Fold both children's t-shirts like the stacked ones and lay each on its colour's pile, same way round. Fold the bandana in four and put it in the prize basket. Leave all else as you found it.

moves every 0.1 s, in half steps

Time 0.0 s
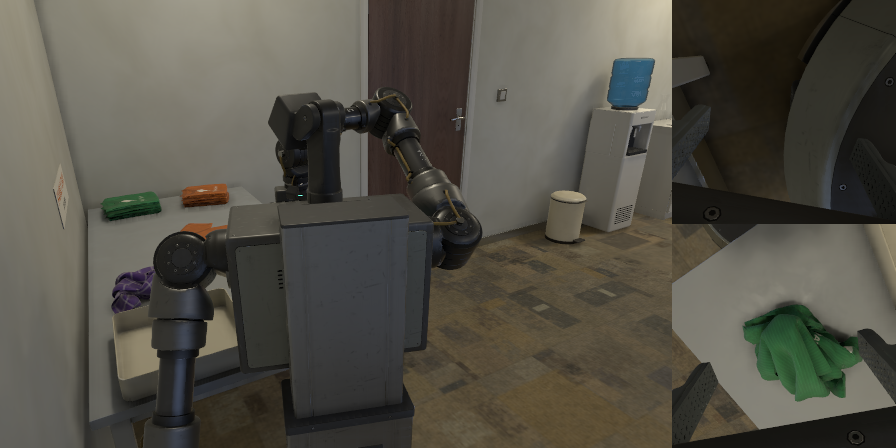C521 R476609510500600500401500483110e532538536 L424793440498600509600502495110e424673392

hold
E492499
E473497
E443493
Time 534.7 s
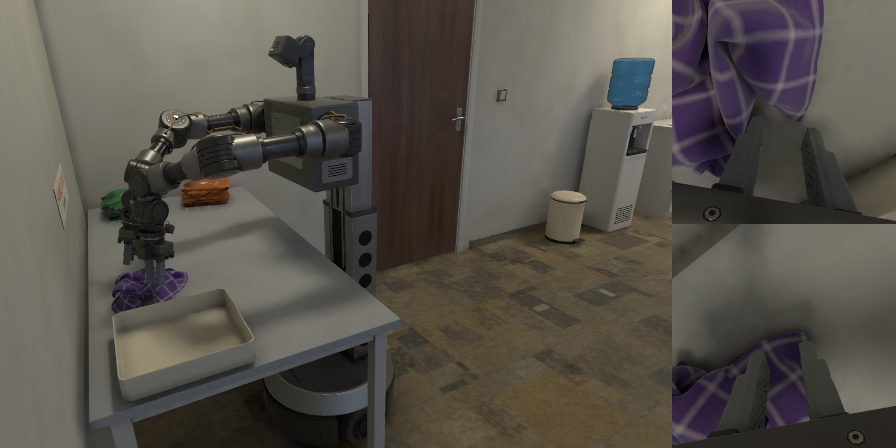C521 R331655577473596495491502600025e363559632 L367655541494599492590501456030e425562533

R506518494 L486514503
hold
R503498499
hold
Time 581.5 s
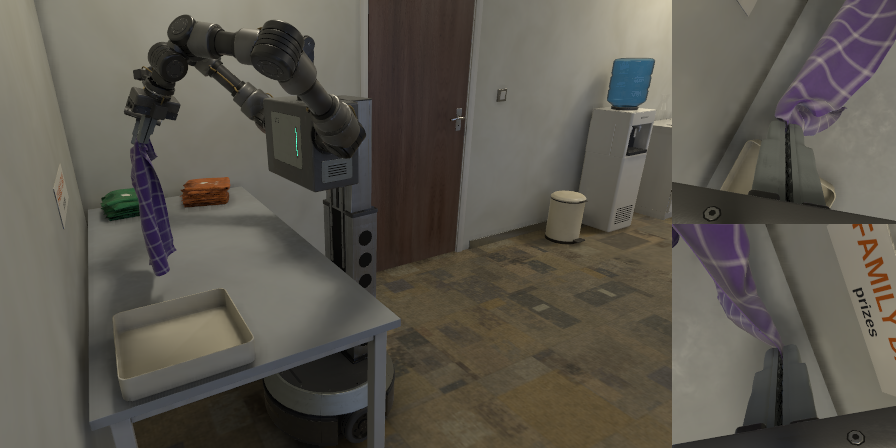C521 R339566608472587460414459471002e368494697 L374553541452587511569530565002e468500519

R499480497516486501500 L509542496483522501500
R499480497516486501500 L509542496486522500500
R498482499515486502500 L509538496486520500500
R497488501509490501500 L506524499491514499500
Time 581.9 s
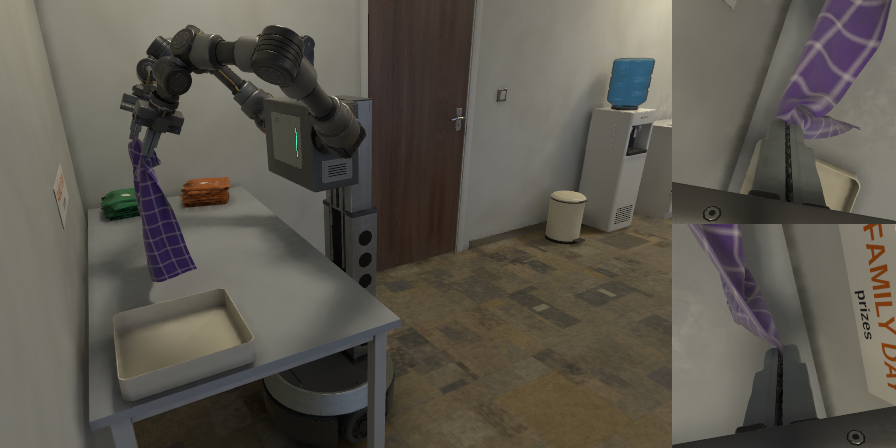C521 R339562607475591467417462460002e371491692 L376561541453588509577536553002e468503516

R500494500
hold
L499500502
Le503494502
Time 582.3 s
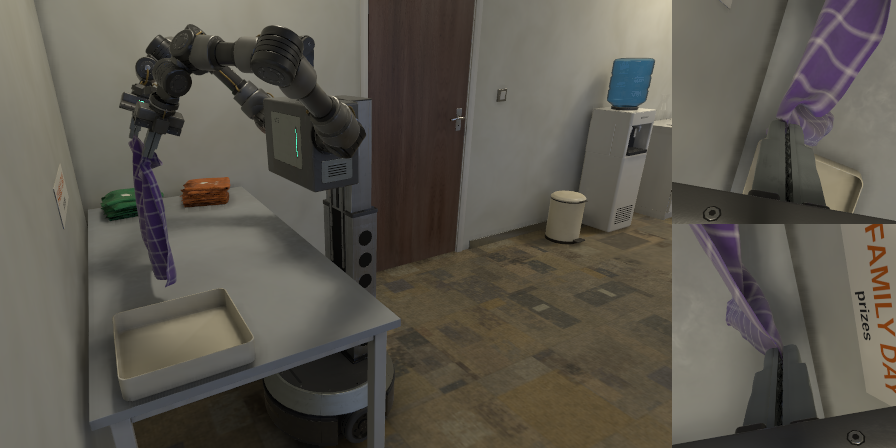C521 R339562607476591467417463458002e371491691 L376562541454588508579536550002e468503516

hold
hold
hold
hold
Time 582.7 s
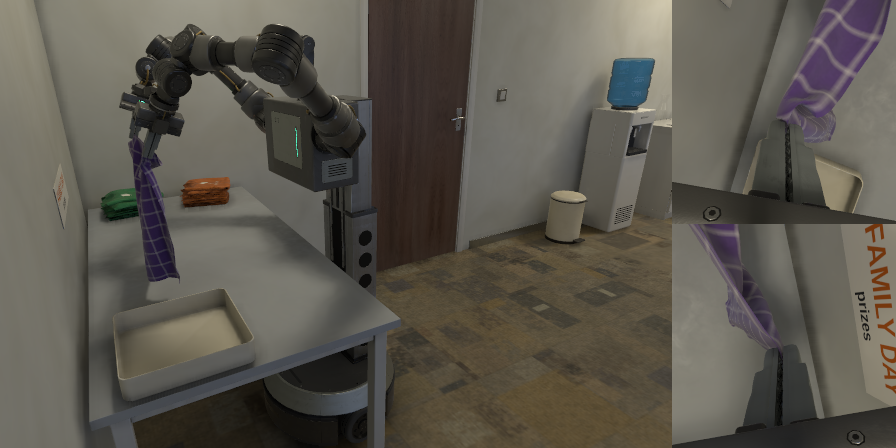C521 R339562607476591467417463458002e371491691 L376562541454588509578536550002e468502517

hold
hold
hold
hold
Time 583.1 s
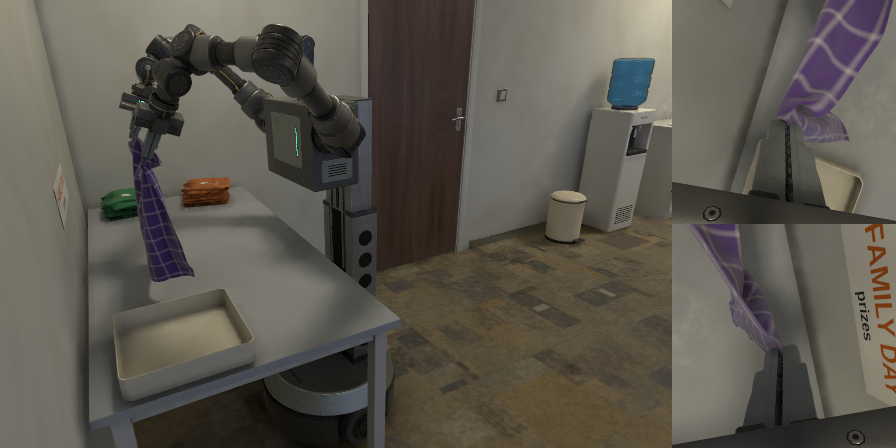C521 R339562607476591467417463458002e371491691 L376562541454588509578536550002e468502517

hold
hold
hold
hold
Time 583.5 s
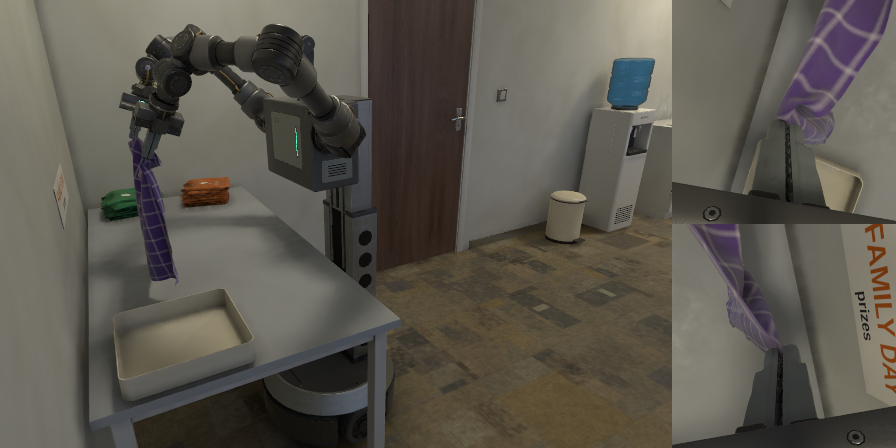C521 R339562607476591467417463458002e371491691 L376562541454588509578536550002e468502517

hold
hold
hold
hold
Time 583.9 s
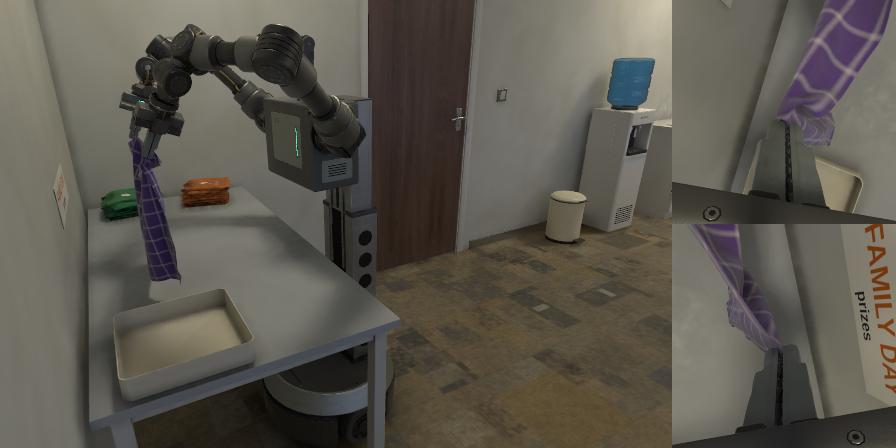C521 R339562607476591467417463458002e371491691 L376562541454588509578536550002e468502517

hold
hold
hold
hold
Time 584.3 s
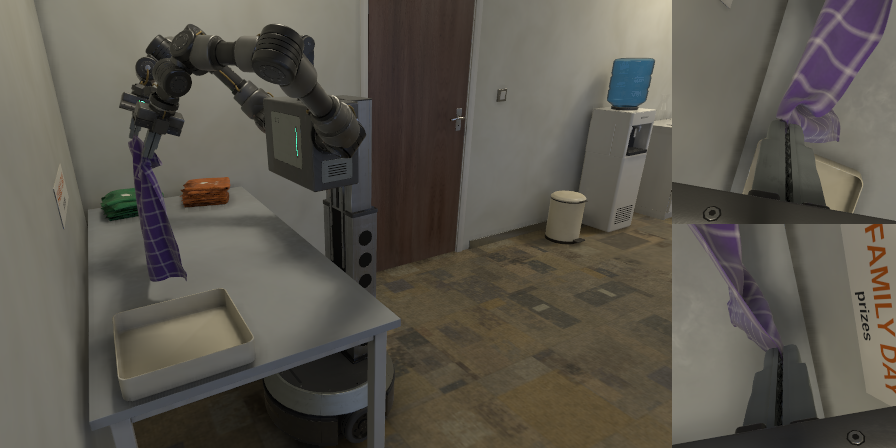C521 R339562607476591467417463458002e371491691 L376562541454588509578536550002e468502517

hold
hold
hold
hold
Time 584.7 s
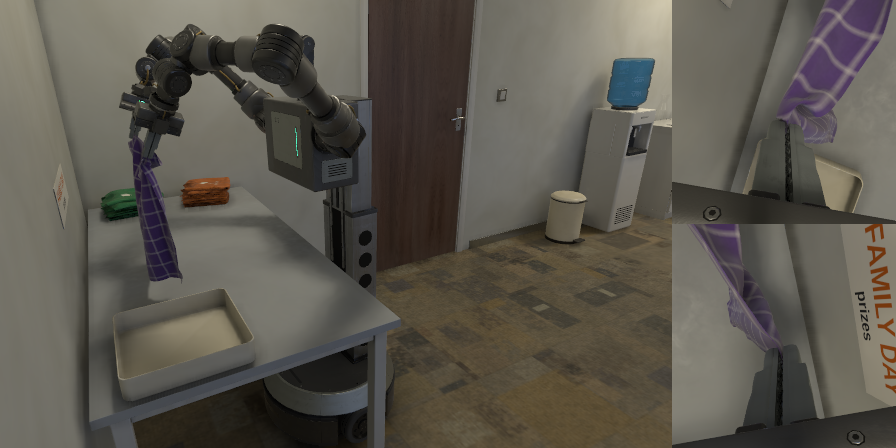C521 R339562607476591467417463458002e371491691 L376562541454588509578536550002e468502517

hold
hold
hold
hold
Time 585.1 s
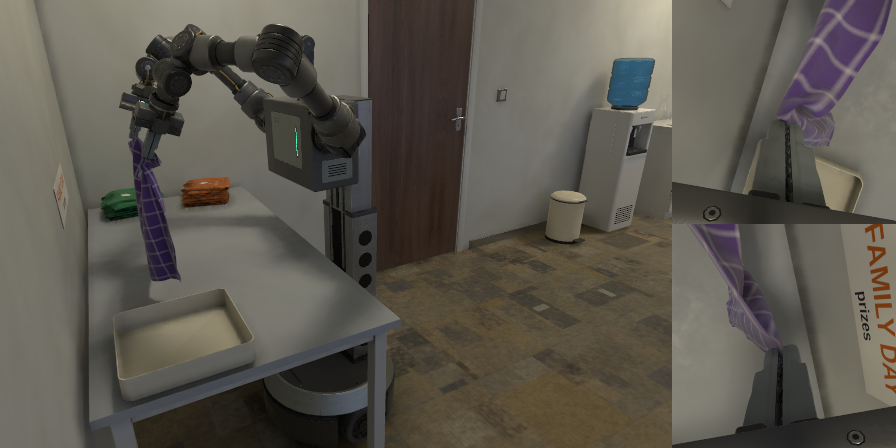C521 R339562607476591467417463458002e371491691 L376562541454588509578536550002e468502517

R513502513502500497500 L516502508501500498500
R524504525504500493500 L531502515502500494500
R533504533505500492500 L540502519504502490500
R535502534506498490500 L541502521504502490500
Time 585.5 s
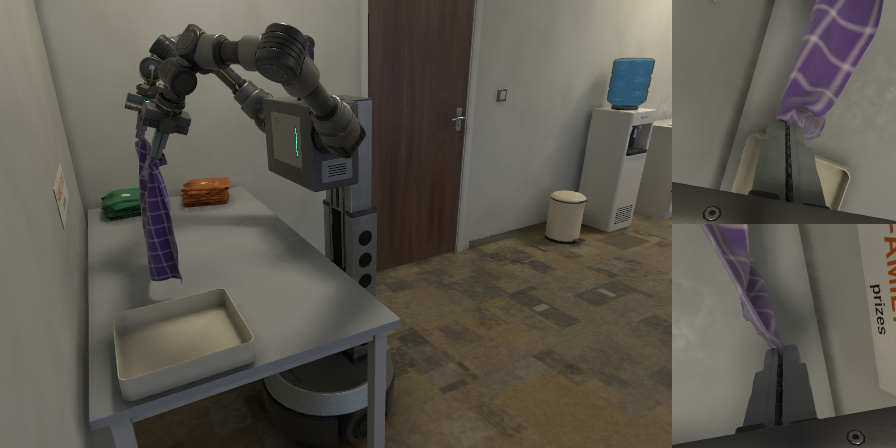C521 R343562612479593469416467457002e372490694 L381562543457590510580532550002e470501516

R533504533506498490500 L541504521504502490500
R532504532506498490500 L540504519504502490500
R533504530505500492500 L539504518504502490500
R532504532505500492500e494510525 L540504519504502490500
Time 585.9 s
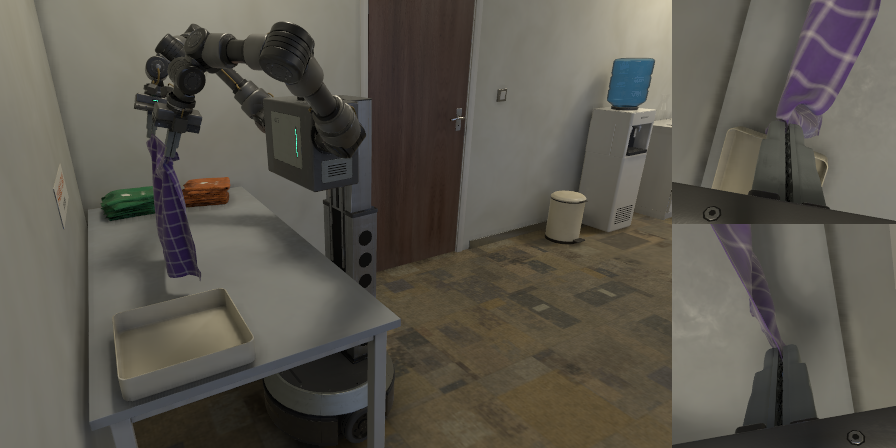C521 R349563617485595472415473455002e372490699 L388563546462592512582527550002e473501515

R533504533505500492500 L542504520504502490500
R533504533505498489500 L539504520505500489500e515492502
R532502532505498489500 L539504520505500489500
R532504532506498490500 L539504520504502490500
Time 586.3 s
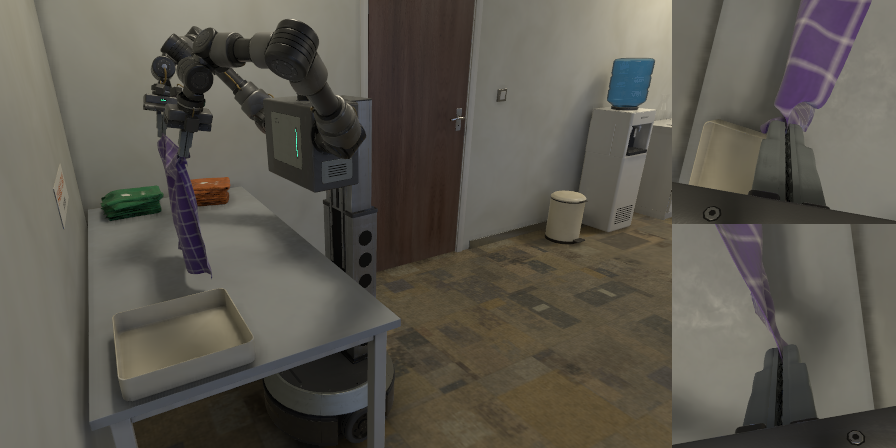C521 R355564623491596475414480454002e372492704 L396564550469594515584520551002e476500515

R532504532505500492500 L540502519504502490500
R531504529505500492500 L537502516504502490500
R521502518 L524502511
R509500508 L510502506
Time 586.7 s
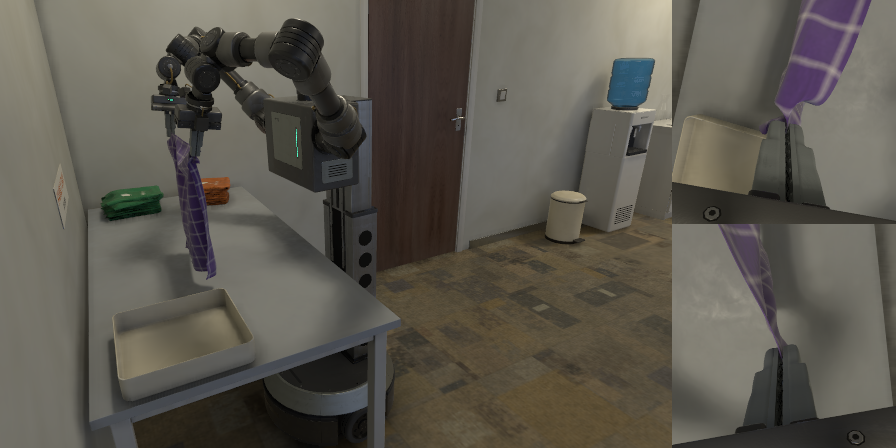C521 R361565629496598478413486453002e372492707 L403564553474595517585515550002e479500514

hold
hold
hold
hold
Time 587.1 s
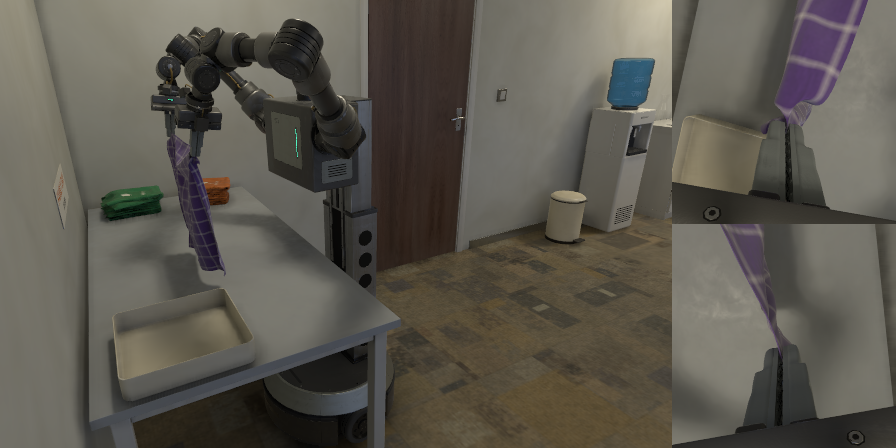C521 R361564629496598478413487453002e372492708 L403565554474595517585514550002e479500514

hold
hold
hold
hold
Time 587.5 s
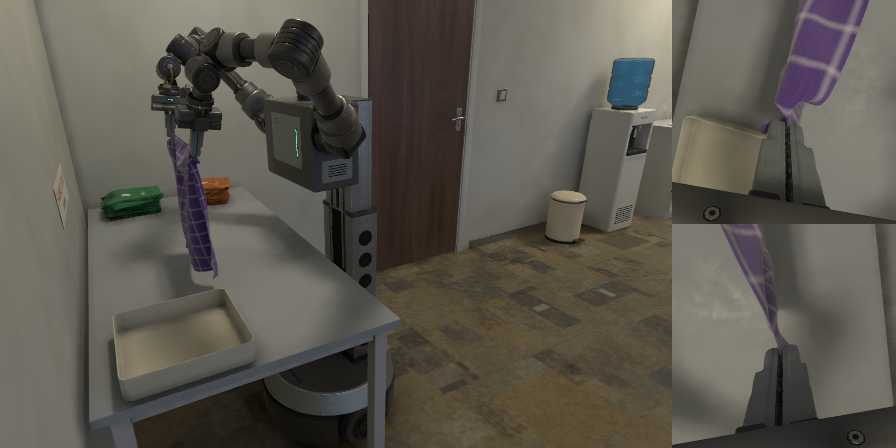C521 R361564629496598478413486453002e372492708 L403565554474595517585514550002e479500514

hold
hold
hold
hold
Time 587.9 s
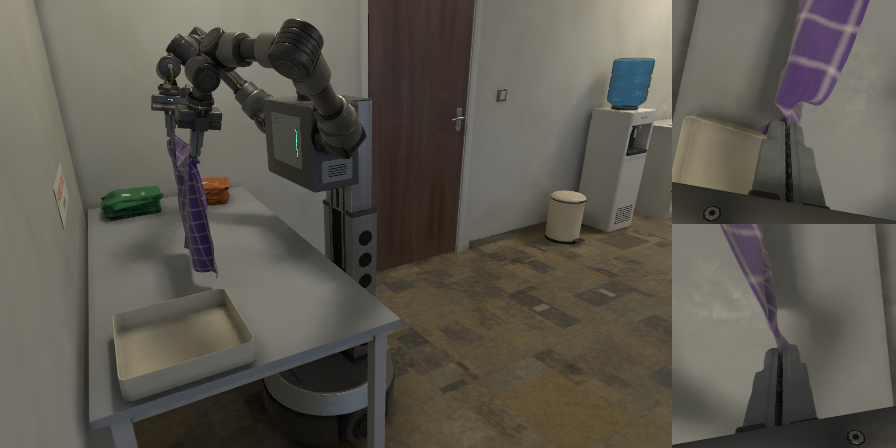C521 R361564629496598478413486453002e372492708 L403565554474595517585514550002e479500514

hold
hold
hold
hold
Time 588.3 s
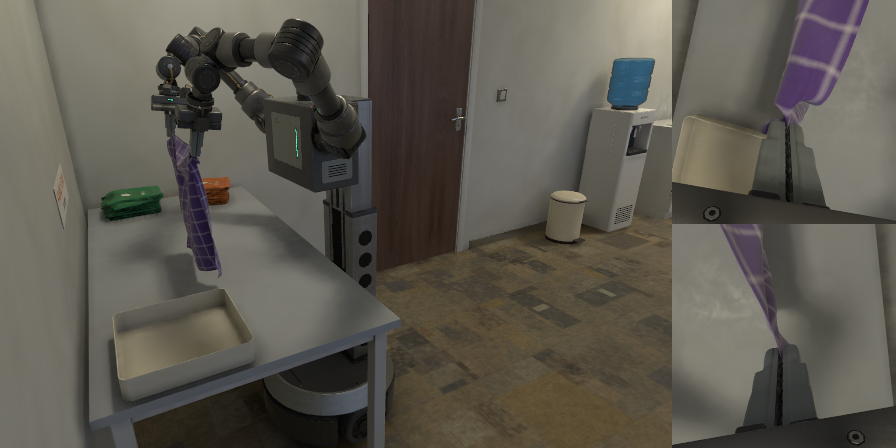C521 R361564629496598478413486453002e372492708 L403565554474595517585514550002e479500514

hold
hold
hold
hold
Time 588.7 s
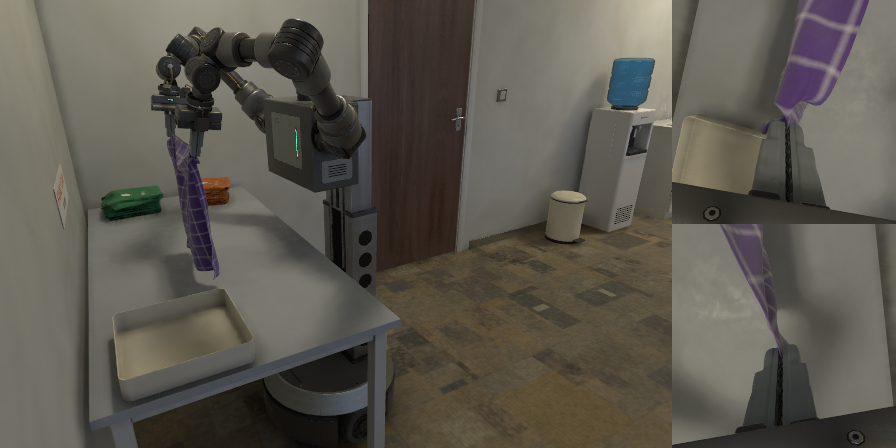C521 R361564629496598478413486453002e372492708 L403565554474595517585514550002e479500514

hold
hold
hold
hold
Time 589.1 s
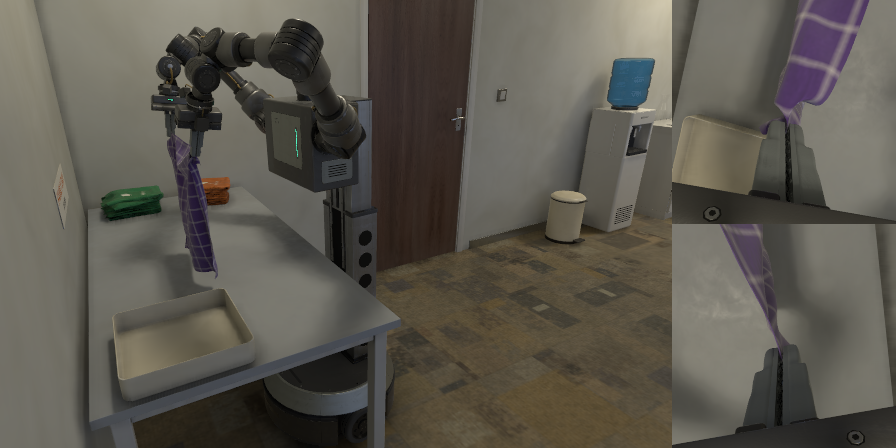C521 R361564629496598478413486453002e372492708 L403565554474595517585514550002e479500514

hold
hold
hold
hold
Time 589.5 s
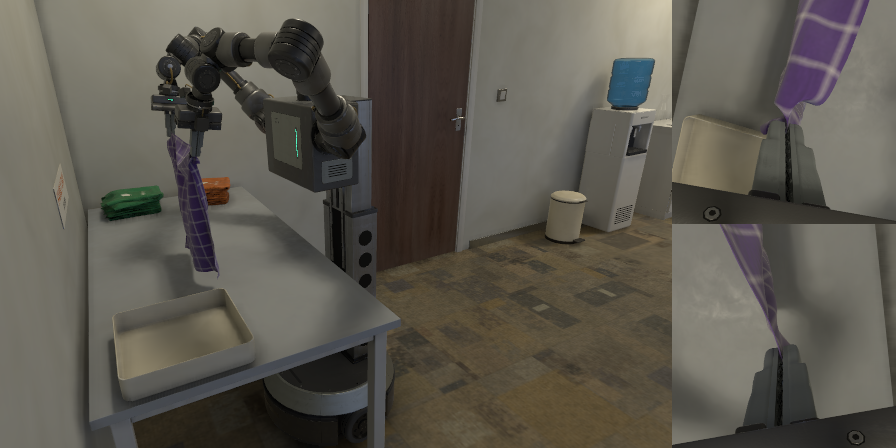C521 R361564629496598478413486453002e372492708 L403565554474595517585514550002e479500514

hold
hold
hold
hold
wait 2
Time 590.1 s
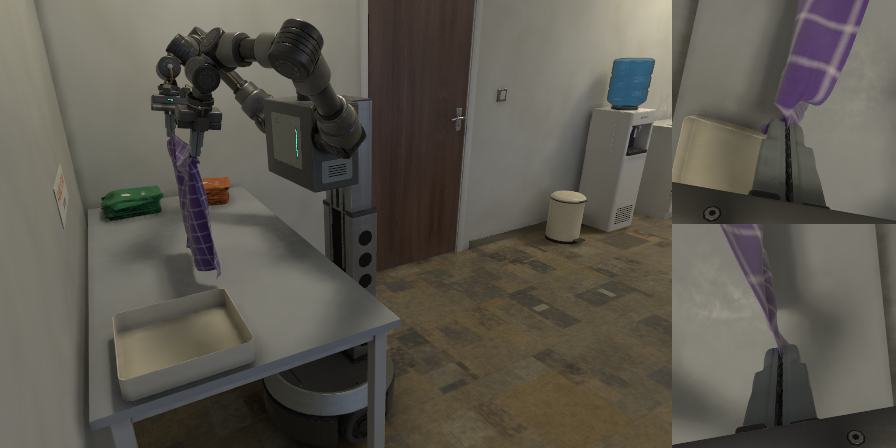C521 R361564629496598478413486453002e372492708 L403565554474595517585514550002e479500514

R516498512503498495500 L519498507503500495500
R533496523505498492500 L535496515505502489500
R543496530505498489500 L546494520506502487500
R544496531506500487500 L547492523506502487500
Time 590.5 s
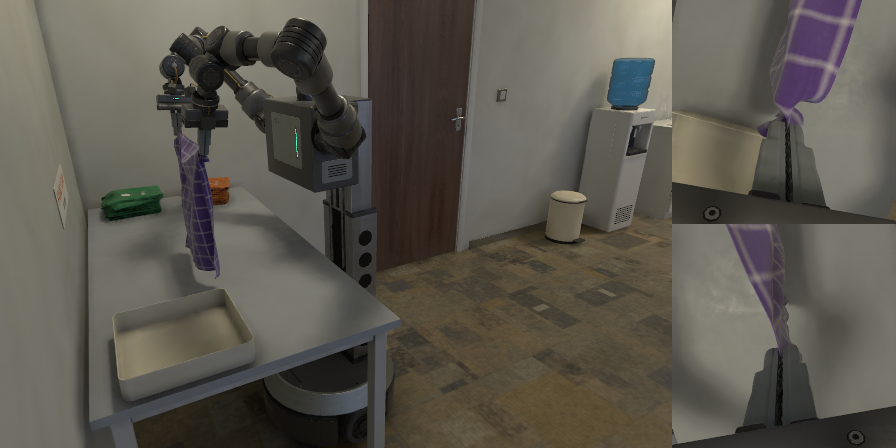C521 R367564633502598481413492452002e373492710 L410564556480596520587508550002e480499514

R542494531508500488500 L547494523508502488500
R540496530508498488500 L545496522508502488500e518496497
R537500524506498490500 L539500518506502490500
R533504519505498492500 L533502516505502492500
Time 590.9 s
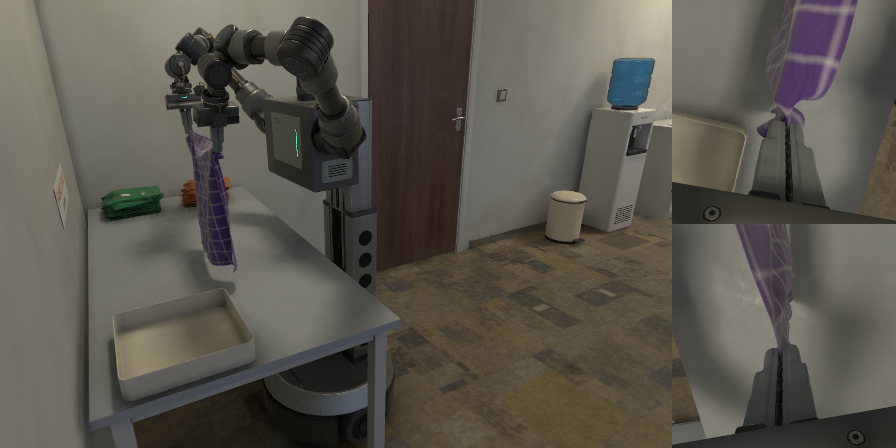C521 R375564638509598485413501451002e373492714 L418563560487596524587499549002e484499513

R528506516504500493500e504498509 L530506517505502492500
R522508514504500493500 L525508513504502493500
R505514503501500498500 L507514504501500498500
R488522492499500502500 L487522491498500503500
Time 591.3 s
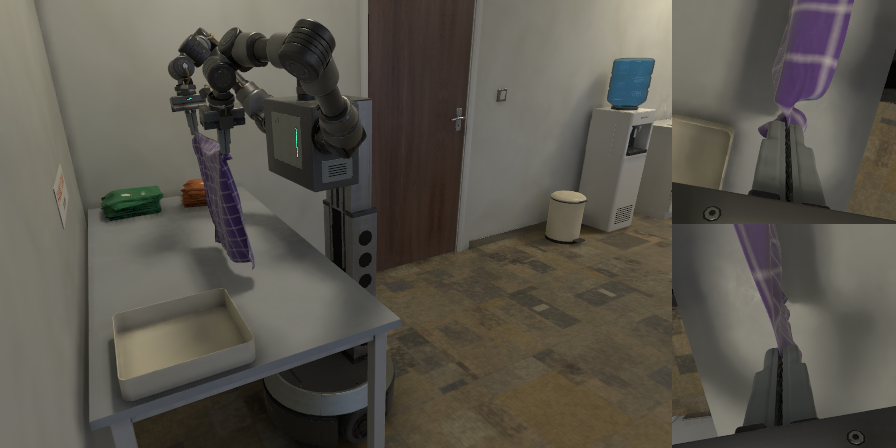C521 R378566640512598487413504451002e373492715 L421565562490596526588496548002e485500511

R474526486497500505500 L474526486497500505500
R469528482496500507500 L469528482496498507500
R465524480495500508500 L464524479495498508500
R462520478494502510500 L460520477494498510500
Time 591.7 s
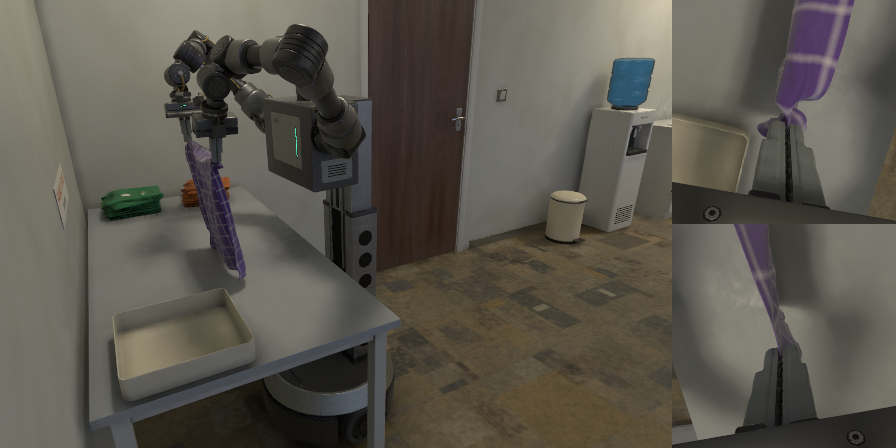C521 R372571636507598484413499451002e370495712 L415571558485596523587502549002e481503510

R458518476492502512500 L458518476494498510500
R455518474492502512500 L457518475492498512500
R455518474494500510500 L457518475494498513500e487506501
R454516475492500512500 L455518474494498513500
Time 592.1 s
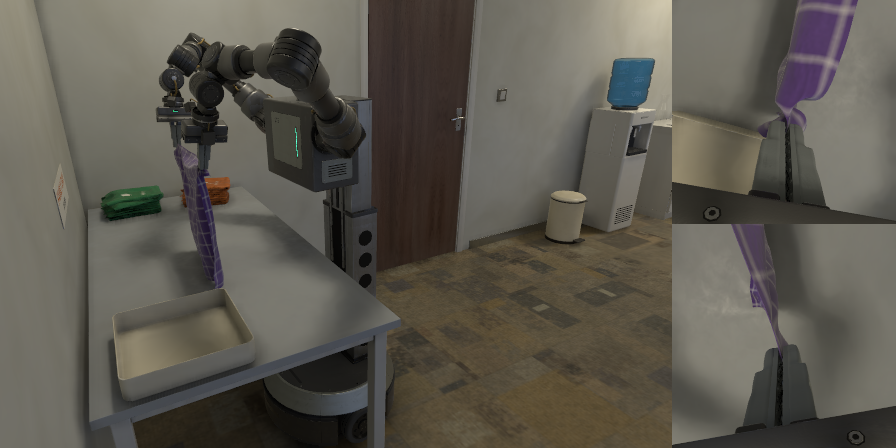C521 R363574631500598480413490452002e367497709 L406574554478596519586510550002e478504510

R456516477494502513500e494504484 L457516475495498511500
R458516476494502513500e492504483 L458516476494498510500
R458516473494502510500e491506480 L457516475494498510500
R455518474495500508500 L455518474495498508500
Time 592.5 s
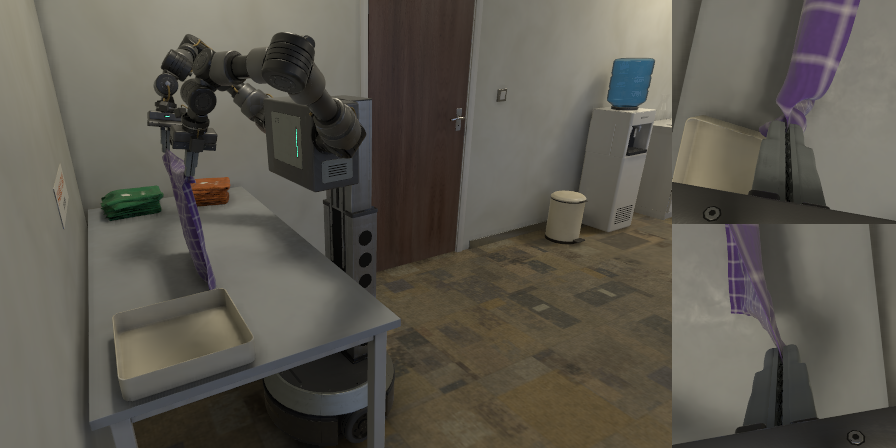C521 R354578627492597476413482454002e366498706 L398578549471595515585518550002e474506510

R454518475496500507500 L454516475495500508500
R454516475495500508500 L456516477495500508500
R457516475495502508500 L457516475496498510500
R458516476495502508500 L457516475497498508500
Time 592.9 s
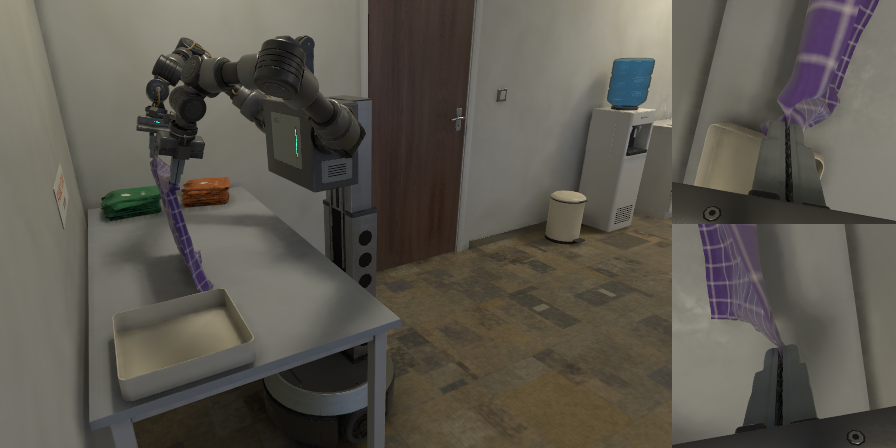C521 R346581622488596474414477454002e363501702 L390581545467593513584523550002e470509510

R458516476496502507500 L457518475496498507500
R457516475496500507500 L457518475495498508500
R454516475495500508500 L456516477495498508500e482510503
R457516475495500508500 L457516475495500508500e481510504
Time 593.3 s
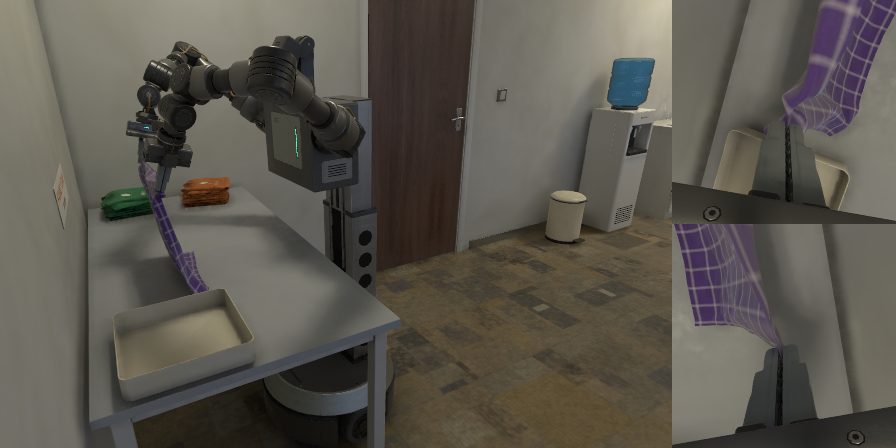C521 R337585617483594470415471456002e360504698 L380584539462592509581529550002e465512511

R457516475495502508500 L457516475495500508500e478512505
R460516477497502508500 L460516477497498508500
R472510484497500505500 L473510483498498506500
hold
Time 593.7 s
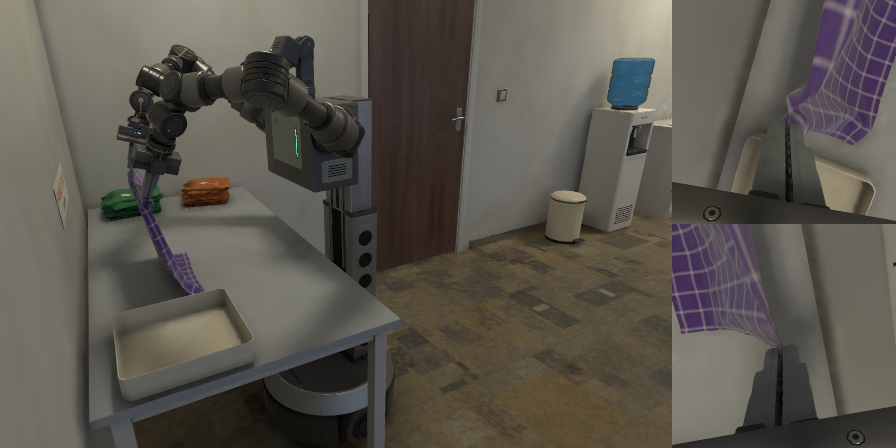C521 R330587613479593469416466457002e358507694 L373587535458590507580533550002e461515511

R500498500499500502500
hold
hold
L500500500
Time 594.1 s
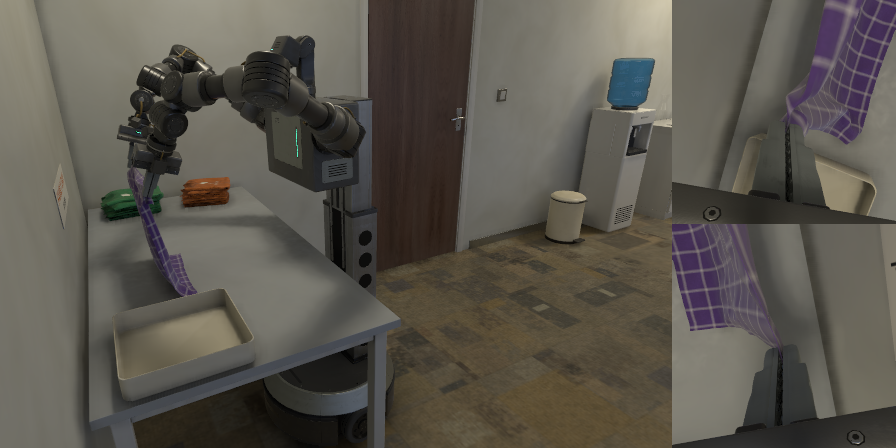C521 R330587613478592469416466457002e358507694 L373587535457590507580534550002e462515511

hold
hold
hold
hold
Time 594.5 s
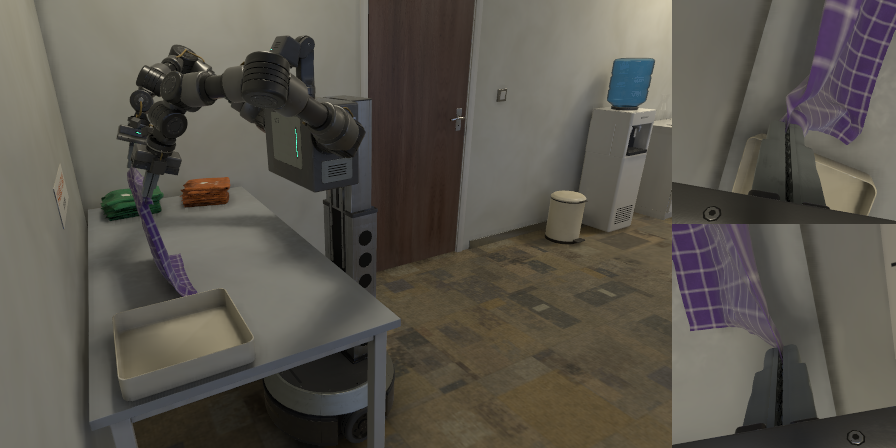C521 R330587613479592469416466457002e358507694 L373587535457590507580534550002e461515511

hold
hold
hold
hold
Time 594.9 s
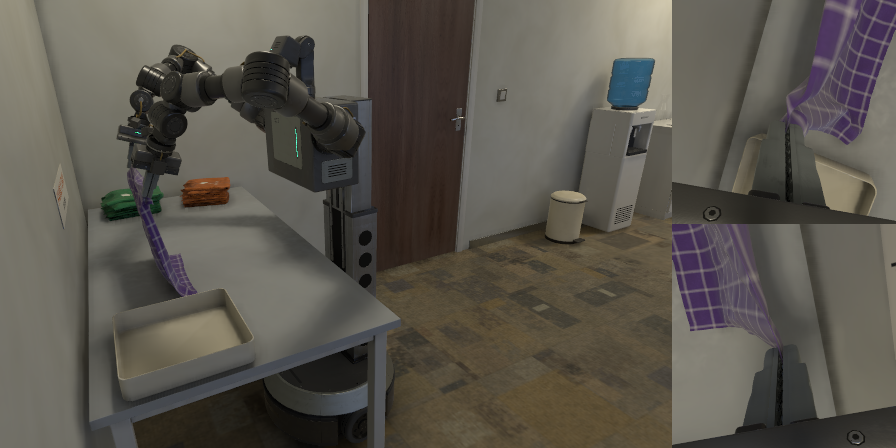C521 R330587613479593469416466457002e358507694 L373587535457590507580534550002e461515511

hold
hold
hold
hold
hold
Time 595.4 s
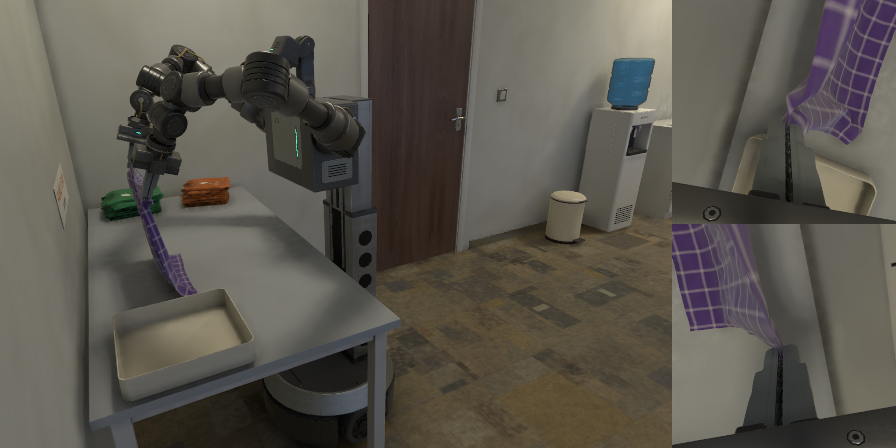C521 R330587613479593469416466457002e358507694 L373587535457590507580534550002e461515511

hold
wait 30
R488502492499500502500 L492502495
R476506485 L481506488499500502500
R468508480498500503500 L476508482498500503500
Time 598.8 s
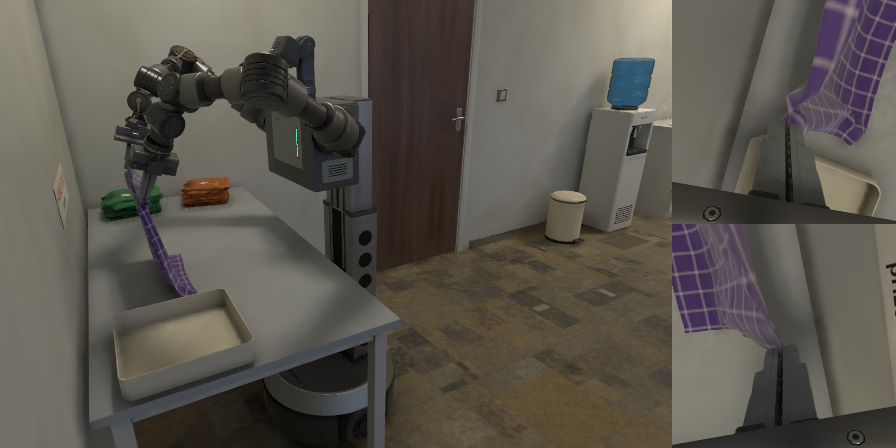C521 R327588611478592468417465457002e357508693 L371588534457590507580534550002e460516511

R466508479498500503500 L474508481
R468508480498502503500e487522483 L476506482498500503500
R471508482498502503500e486524481 L478508486498500503500
R473516483497502505500 L478518486497500505500
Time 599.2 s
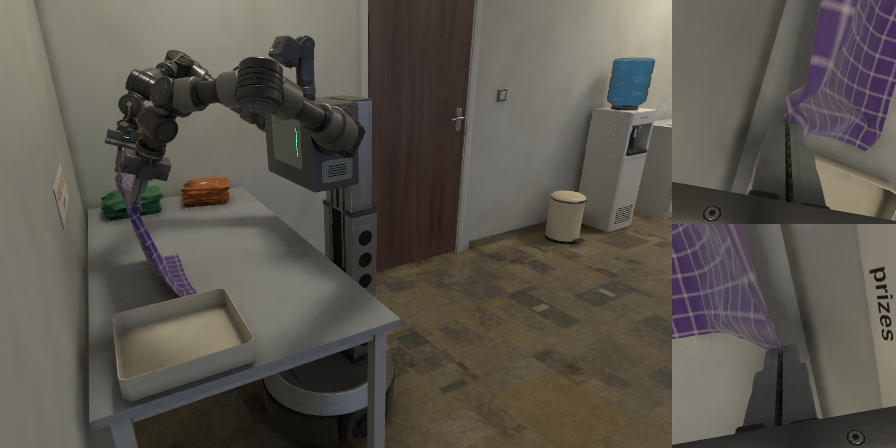C521 R321589608476591467417463458002e355512689 L366589531455589506579537549002e458518512

R476524485497500505500 L476528485497498505500
R479532484497500505500 L476534482497498505500
R479530484497500505500 L476534482497500505500
R479532484497500505500 L477534483497500505500
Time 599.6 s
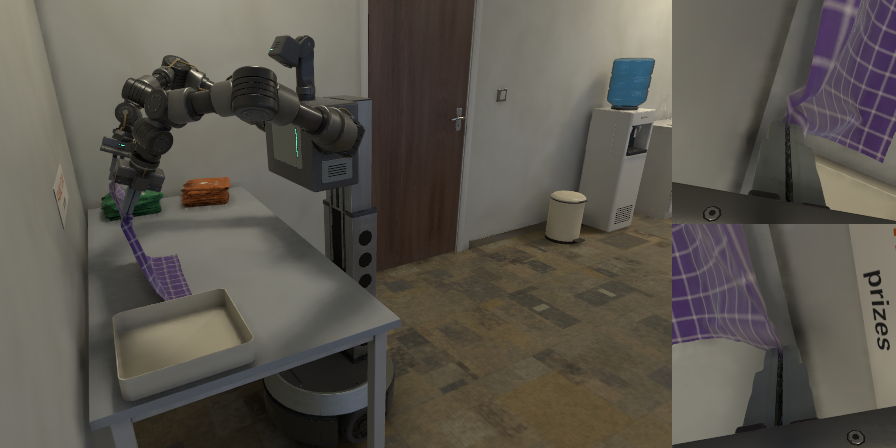C521 R317595604473590465418460459002e353516686 L361596527452588504578540549002e455522512

R480530487497500505500 L479534484498498506500
R480532487498500506500 L477534483498498506500
R480532487497500505500 L477536483497500505500
R481536485498500503500 L476536485497500505500e485522502
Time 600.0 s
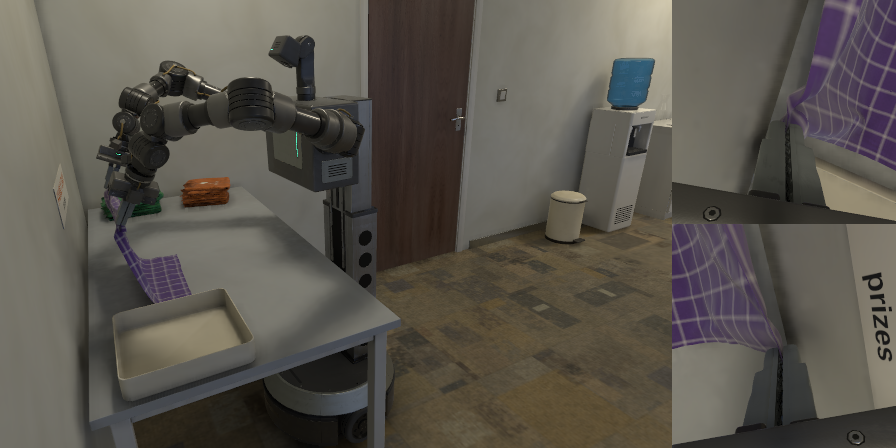C521 R313601602470589464420457459002e351520683 L358602525450586503576543549002e452528511

R481536488498502503500 L478538486
R483536489498500503500 L480538487498498503500
R483536489497500505500 L480538487498500503500
R484538488497500505500 L479538484497500505500
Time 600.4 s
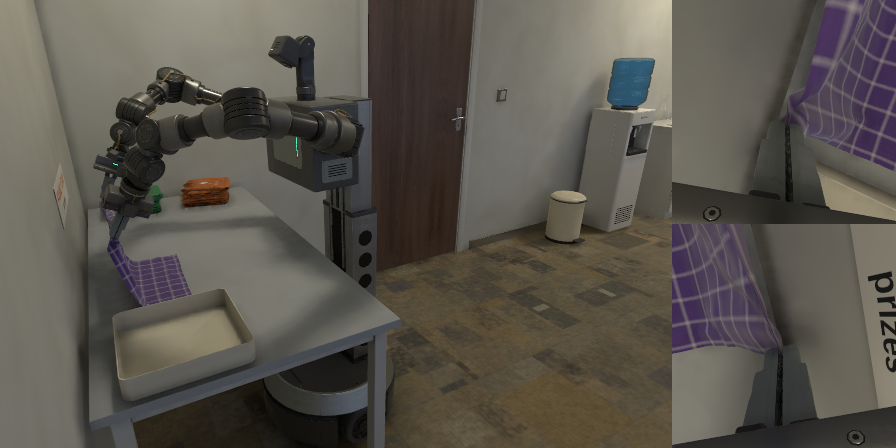C521 R309609599468587463421454460002e349526681 L353611522448585501575545548002e449533511

R486538489 L479540484
R483538489498500503500 L478540486500498504500
R483536489498500503500e488540492 L480540487500498504500
R483536489497502505500e488542492 L480538487497500505500
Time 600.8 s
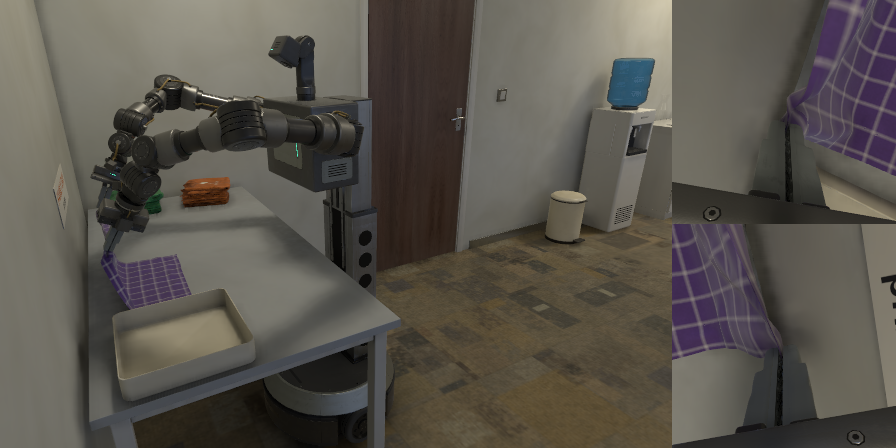C521 R306617597466586462422452461002e347532679 L348619519445584500573548549002e446540512

R485534490 L480534487497500505500
R490524494 L488524492
R495508497499500502500
hold
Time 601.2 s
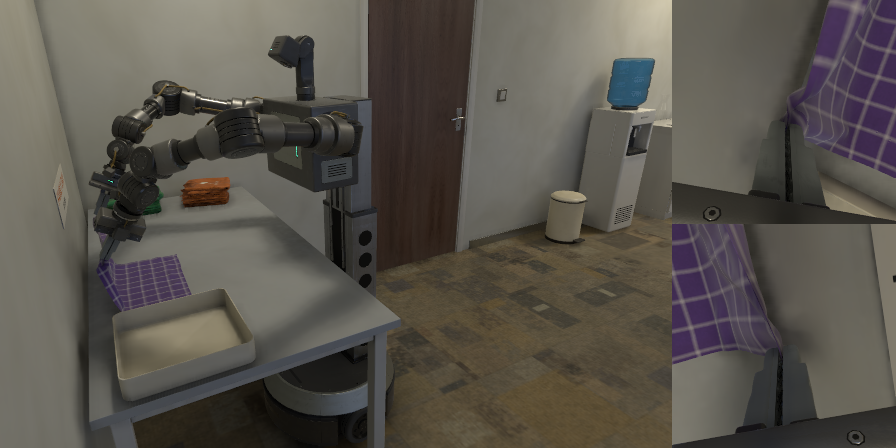C521 R304621596464585462422450462002e346537677 L346623517444583499572549548002e444544512

hold
hold
hold
L498500499
